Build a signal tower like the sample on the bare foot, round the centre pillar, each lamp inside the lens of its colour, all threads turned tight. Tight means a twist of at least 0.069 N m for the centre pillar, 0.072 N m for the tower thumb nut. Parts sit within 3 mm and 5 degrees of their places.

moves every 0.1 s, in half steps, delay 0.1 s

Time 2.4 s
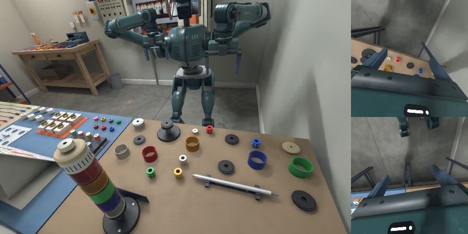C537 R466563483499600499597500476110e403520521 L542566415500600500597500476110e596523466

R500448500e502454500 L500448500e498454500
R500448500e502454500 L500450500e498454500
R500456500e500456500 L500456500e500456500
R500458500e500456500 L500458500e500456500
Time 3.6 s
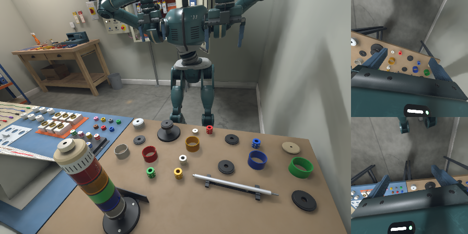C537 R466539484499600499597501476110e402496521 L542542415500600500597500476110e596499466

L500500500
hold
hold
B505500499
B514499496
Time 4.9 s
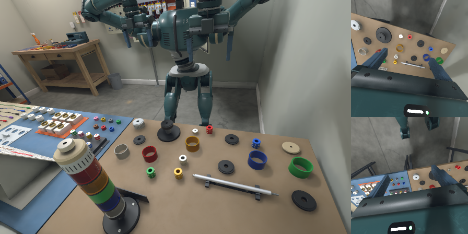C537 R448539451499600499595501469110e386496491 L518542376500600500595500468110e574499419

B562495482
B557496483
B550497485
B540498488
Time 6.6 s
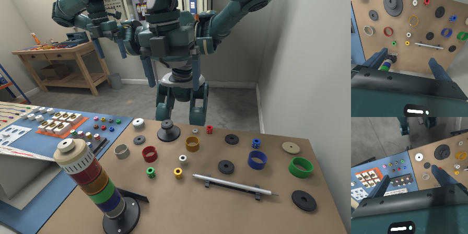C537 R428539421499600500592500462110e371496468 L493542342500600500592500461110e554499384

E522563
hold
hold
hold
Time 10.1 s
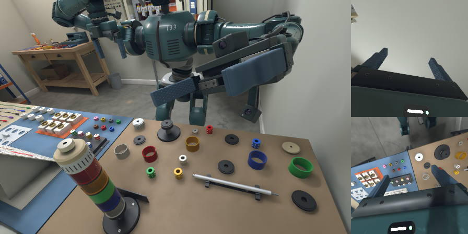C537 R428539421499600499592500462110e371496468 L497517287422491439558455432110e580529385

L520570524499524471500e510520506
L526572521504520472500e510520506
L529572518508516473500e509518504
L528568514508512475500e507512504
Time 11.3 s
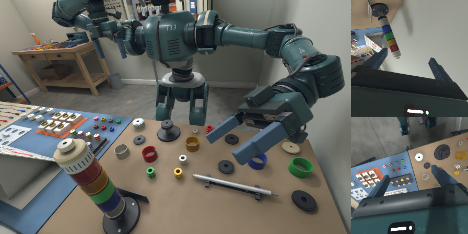C537 R428539421499600500592500462110e371496468 L511550296412531463516448416110e584536387

R503510497500494500500 L503512503501502496460
R509520494500488500500 L506524509504504491460
R517538486500476502500 L512548516510508481460
R523558478500464502500 L516570523516512472460
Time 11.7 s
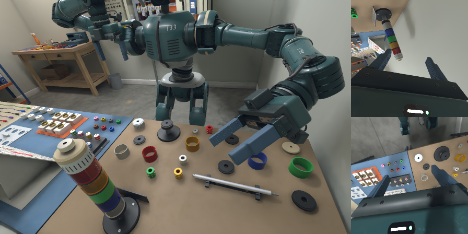C537 R430544420499600500596501470110e372498465 L512555298414539467510450414082e584536387

R532576472502452501500 L522592530520516464460
R536586469502444501500e519530440 L527604535523516458463
R540590468502438501500e522534439 L532610538524516453500
R540592468500438500500e522546439 L532610538526514453500
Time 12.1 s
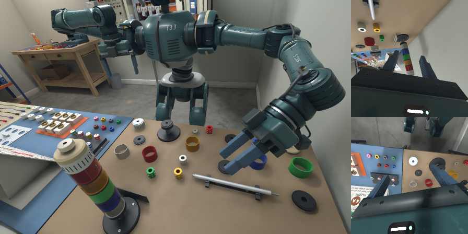C537 R438561413497600501599503510110e376505452 L518577305427567485486465407046e580536385

R539592466500438498500e523550443 L532610538526514453500
R540590468499436496500e523550449 L532606538525512451500
R536580471499442496500e524548455 L531594534522510454500
R529566477499452496500e517542467 L527576526517508461500
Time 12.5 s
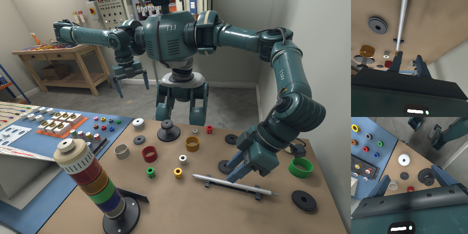C537 R445578407498600500587502549110e380513443 L524597312451587503471487405036e575536382

R521546483499466496500e513530478 L519554520512506472500
R512528489499480496500 L512532514508502484500
R505512495500490498500 L505514505
L500504502
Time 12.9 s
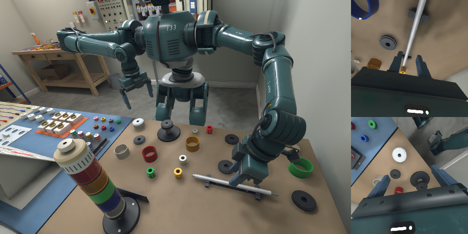C537 R449587404500600500574500567110e383520438 L528607316467594511467500406036e569538379

hold
hold
L500500498500500498500
hold
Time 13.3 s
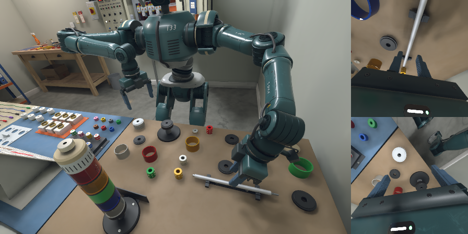C537 R449587404500600500574500568110e383520437 L528607316467594511467500406036e568538379

L500502500
L500508502
L499520502500502500500
L498534500
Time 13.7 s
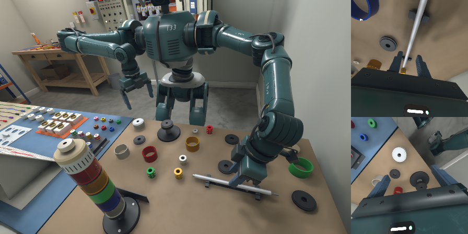C537 R449587404500600500574500568110e383520437 L527609316468594511467500406036e568539379

L496542501
L499544502
L500536502500502500488
L500524500
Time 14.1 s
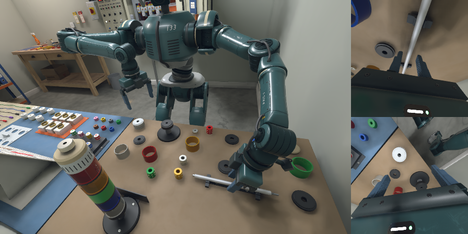C537 R449587404500600500574500568110e383520437 L527617316468594512466500406035e566543379

L498512499500500500469
hold
L500502500
hold
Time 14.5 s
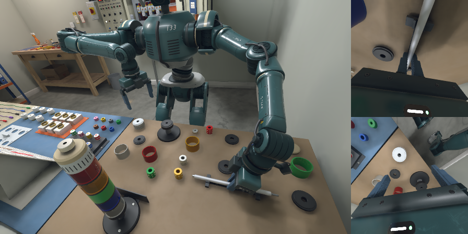C537 R449587404500600500574500568110e383520437 L527619316468594512466500406011e564545378

L502494500
L500484500
L500464500
L498440500
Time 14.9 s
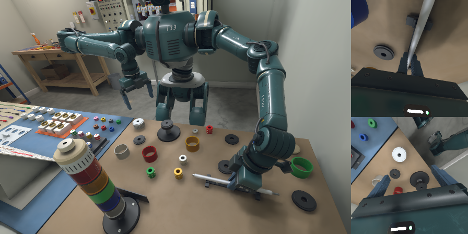C537 R449587404500600500574500568110e383520437 L527616316468594512465500406010e566543378

L496426507497506505500
L486424518492520510500
L476436530485534514500
L469456540479544517500
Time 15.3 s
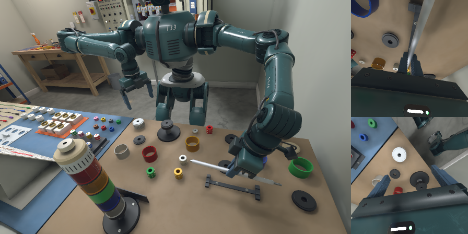C537 R449587404500600500574500568110e383520437 L524601320464593511453492412010e574536382

L466472545478550522500
L464476546477552522500
L462476546475550523500
L462474546473548523500
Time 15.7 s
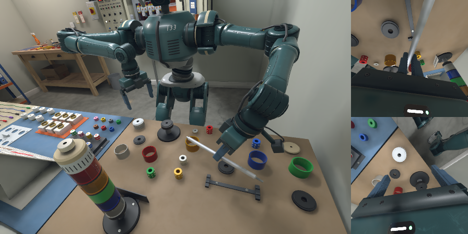C537 R449587404500600500574500568110e383520437 L517595329454588509428469438010e583535387

L464474546471548523500
L464476548468546522500
L464476548468544522500e527496520
L464474546466544522500
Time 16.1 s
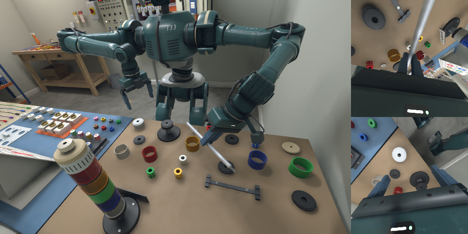C537 R449587404500600500574500568110e383520437 L510590338444582508420448470010e588536391

L464472546464544523500
L464474548462542521500
L462474546462540521500
L462474546460540522500
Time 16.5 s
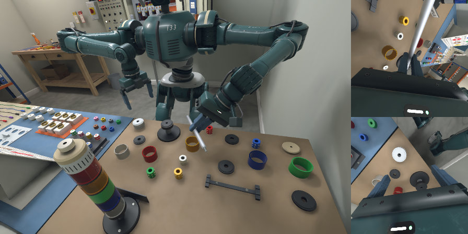C537 R449587404500600500574500568110e383520437 L501584350432573506428432516010e594536396

L464474548460538522500
L464472548458536522500
L464472548456536523500
L464474548456536521500
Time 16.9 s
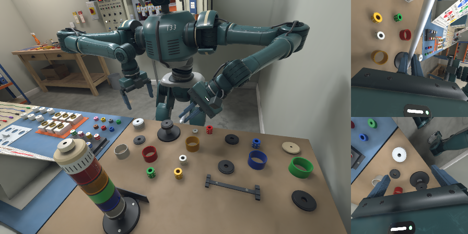C537 R449587404500600500574500568110e383520437 L493578360422563504450434555010e598538400

L464474548456534521500
L464472548454532521500
L464472548452530522500
L464472548452530522500
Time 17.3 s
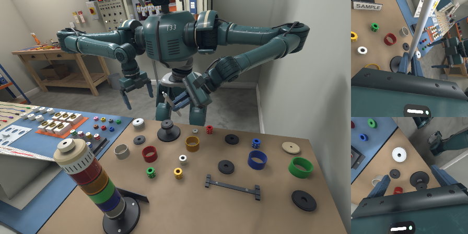C537 R449587404500600500574500568110e383520437 L486573369415553504473449582010e599538402

L464472548451528520500
L465474550451528520500
L466480547451526520500
L468490545455524519500
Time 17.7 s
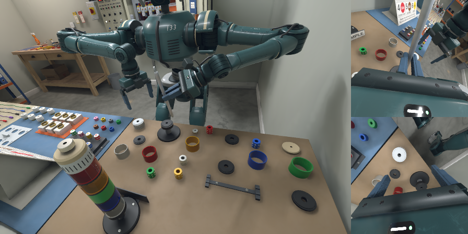C537 R449587404500600500574500568110e383520437 L478567381408540506500484599010e599540402

L475504533466516514500
L489518515483508508500
L497520505
hold
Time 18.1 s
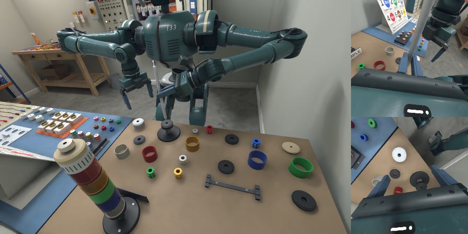C537 R449587404500600500574500568110e383520437 L475570385406534507508500600010e598543402

hold
hold
R504490499498500500460 L503510503
R505476497499502502460 L503518505
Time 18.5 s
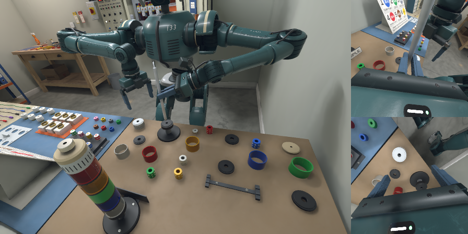C537 R449587404500600500574500568107e383520437 L475571385406534507508500600010e598543402

R511454493499502502460 L501522506
R516436488497502503460 L501522504
R519416485497502503460 L500518502
R521404483497502505460 L500512502
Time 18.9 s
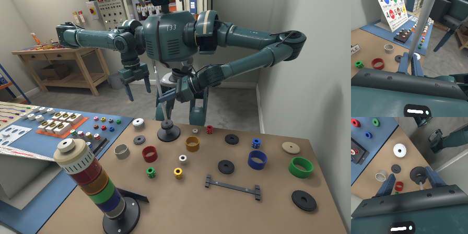C537 R452573402498600498575503566071e386513437 L475575386406534507508500600010e598545402

R522400482497502503460e534444498 L500510500
R524400482e535446500 L502510500500500498500
R524398482e537452499 L501508498
R522400482e539456499
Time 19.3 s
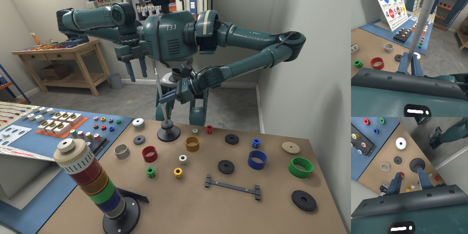C537 R457552398497600496576505565035e394502436 L475576386406534507508500600010e598545402

R524400482e541458500
R528408479502500500500e549462497 Le500494498
R546444468503498497500
R563484456505498497500
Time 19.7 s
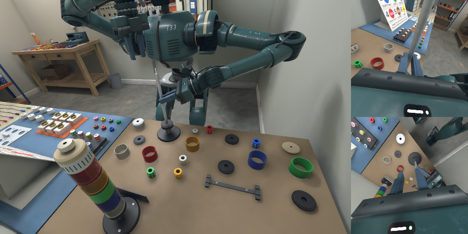C537 R464533393498600497575504566031e404495435 L475576386406534507508500600010e598545402

R567518453505498497500
R558532459503498497500
R535532473
R514526488500498498500
